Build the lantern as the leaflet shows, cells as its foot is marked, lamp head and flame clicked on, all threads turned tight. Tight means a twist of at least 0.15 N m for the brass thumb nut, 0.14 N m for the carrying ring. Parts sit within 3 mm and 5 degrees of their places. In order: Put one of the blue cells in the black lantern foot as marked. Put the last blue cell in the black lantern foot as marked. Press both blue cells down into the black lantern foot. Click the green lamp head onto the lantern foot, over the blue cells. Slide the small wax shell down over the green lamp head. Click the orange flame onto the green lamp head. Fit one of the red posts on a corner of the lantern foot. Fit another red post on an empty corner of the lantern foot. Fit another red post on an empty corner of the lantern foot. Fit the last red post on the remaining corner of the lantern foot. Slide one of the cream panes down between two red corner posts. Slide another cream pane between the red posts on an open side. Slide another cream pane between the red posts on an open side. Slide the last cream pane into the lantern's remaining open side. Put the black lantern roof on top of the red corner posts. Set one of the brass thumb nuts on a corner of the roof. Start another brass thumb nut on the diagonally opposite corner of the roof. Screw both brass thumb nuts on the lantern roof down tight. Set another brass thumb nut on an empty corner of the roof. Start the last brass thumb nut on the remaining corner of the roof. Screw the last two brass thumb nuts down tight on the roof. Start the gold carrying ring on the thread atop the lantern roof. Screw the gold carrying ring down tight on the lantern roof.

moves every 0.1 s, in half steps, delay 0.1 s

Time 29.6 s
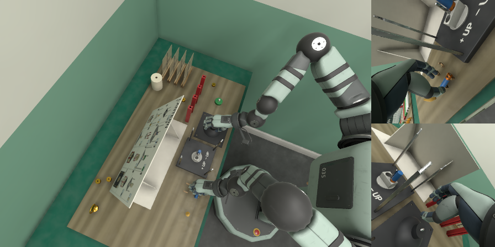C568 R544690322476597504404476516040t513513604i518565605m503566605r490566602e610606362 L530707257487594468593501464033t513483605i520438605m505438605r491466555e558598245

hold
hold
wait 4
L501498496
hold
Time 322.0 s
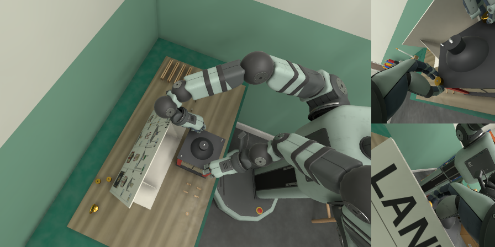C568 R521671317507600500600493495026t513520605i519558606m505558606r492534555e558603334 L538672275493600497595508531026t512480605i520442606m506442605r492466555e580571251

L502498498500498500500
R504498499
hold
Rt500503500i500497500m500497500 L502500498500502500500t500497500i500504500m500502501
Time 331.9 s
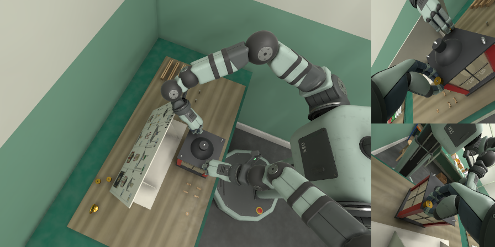C568 R521672316505600495567493426014t511525604i520552605m505553604r492534553e563596352 L537672274494600502589506455016t513476604i520446605m505449605r492466554e572573217

R504498499500556500500m500494498r500500498 L502498498500558502500t500492498i499505498m500505498e488546399
R504498499500536500500 L502498500500540500500t498492498r500500498
R502498498500518500500t505515495i499493497r500500498 L502498500500520500500r500500498
Lt497492498r500500498
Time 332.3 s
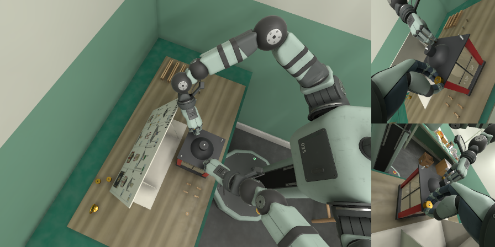C568 R521672316504600494542493409014t510525604i520551606m505552605r492534550e567593359 L537672275495600504571507430015t515476604i519446605m505450605r492466551e571580203

Rt506515495r500500498 Lr500500498
Lt497490497i500506499r500500498
Lt497488497m500505498r500500498
Rt506515496r500501499 Lt497488496i499507498r500499498
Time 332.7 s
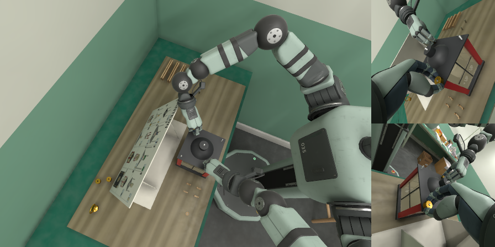C568 R521672316504600494542493409014t511525604i520551605m506552605r492534549e567593359 L537672275495600504571507430015t514476604i520447605m505450605r492466549e571580203

L506496501
hold
hold
R504498499500494502500t506513496i498494498m499495498r500501499 L504498499500498500500t498490497i499505498r500499499
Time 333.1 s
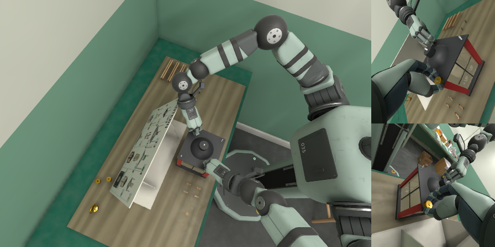C568 R521672316504600494542493410014t511525604i520551605m506552605r492535548e567593359 L537672275495600504571507430015t513475604i520447605m506450605r492465548e571579203

R504498499500486502500t502506499i499497499m500498499 L504498499500494500500t499496499i500502499m500502499
R502498498500484500500t499500500i500501500m501500500r500499500 L504496501500492500500t500501500i500500501m500499500r500501500
R502498498500486500500t500499500m500501500r500499501 L504496501500492500500i500499500r500501501
R502494498500490500500i500501500m500501500 L504494501500494500500t500501500m500499500
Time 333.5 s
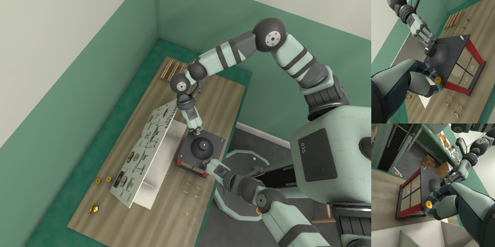C568 R521672316504600494551493414017t511523605i520553605m506553605r492534548e566594357 L537672275495600504575507434018t513477604i520445606m506448605r492465547e571578205

R504490499t500500499m500501500 L504490499t500501500i500499500
R504486499500500500500t500498500i500502500m500503500 L504484499500496500500t500502500i500498500m500498500
R504482499500502500500t500494500i500506500m500506500r500500501 L502482498500488500500t500506500i500494500m500493499r500500501
R502486500500506500500t501492500i500509500m500508500r500500504 L502488500500470500500t500507500i500493500m500490500r500501504
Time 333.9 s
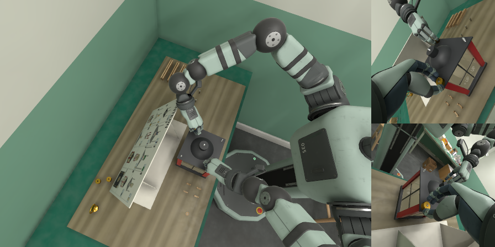C568 R521669316504600494552493415022t511521604i520555605m506556605r492534548e566593357 L538669275495600504578506437022t513479604i520443605m506445605r492465548e573576206

R502494500500508500500t501494500m500507500r500499505 L502496500500452500500i500494500r500501505
R502500502500508500500r500499505 L504500501500434500500r500501505
R502500502500506500500t501500500r500500504 L503498503500422500500r500500504
R504498501500504500500 L502498502500416500500
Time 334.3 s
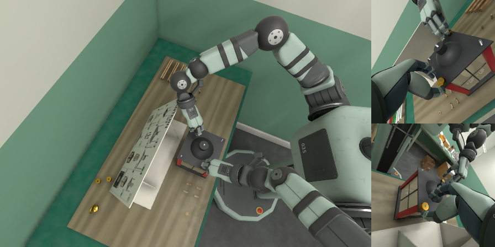C568 R521669316504600494548493413035t512515604i520562605m506563605r492533554e567592358 L538669275493600501597507476034t513484604i520437605m506437605r492467554e577568228

R504498499 L502498500500414502500
R503498497500502500500 L502498498500426502500
L502500498502448500500
L500500498502470500500
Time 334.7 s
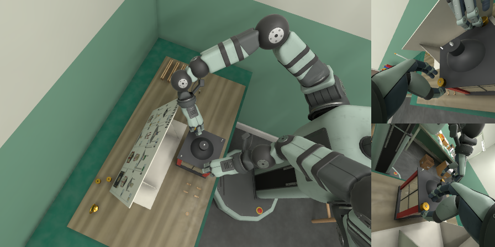C568 R521669316504600493547492412035t513516604i520562605m506563605r492534555e567592358 L538669275493600497596508527035t513485604i520437605m506437605r492466555e582569248

L503500497
hold
L503498497500500500500
L502498498m500501500
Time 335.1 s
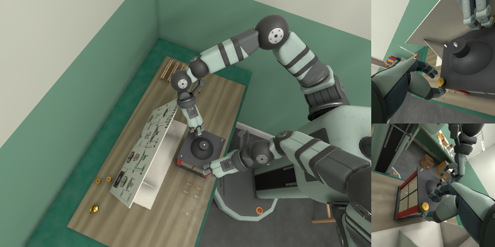C568 R521669316504600493547492412035t513516604i520562605m506563605r492534555e567592358 L538669275493600497594508532035t513485604i520437605m506437605r492466555e582569250

R502502498t500504500i500496500m500497500 L502502498t500497500i500503500m500504500
R500508498t500508500i500493500m500493500 L502510498t500493500i500507500m500508500
R501512496t500510500i500490500m500490500 L503514497t500490500i500510500m500510500
R501512496t500505500i499495500m500490500 L502514498t500490500i500505500m500506500
R503508497t500504500i499495500m500495500 L502510498t500497501i500505500m500505500
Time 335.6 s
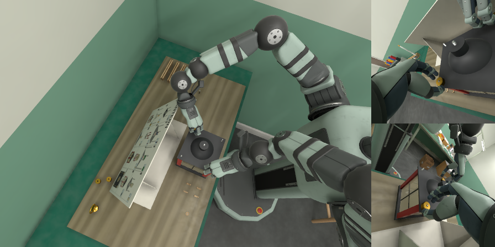C568 R521671316504600493547492412019t513523605i520555605m506555605r492534555e567593358 L538671275493600497594508532019t513477604i520445605m506446606r492466555e581571251

R503506497t500501500i500499500m500501500 L502506498t500502500i500501500m500501500
R503504497t501508498i500496499m499499499r500500499 Lt501492497i499506498m499506497r500500499
R502504498t501510497m499498498r500500498 Lt502481493i499510497m499510495r500500498
R502502498500502500500t501513496i499494498m500495498 L502502498500502500500t502476490i498513495m499513493
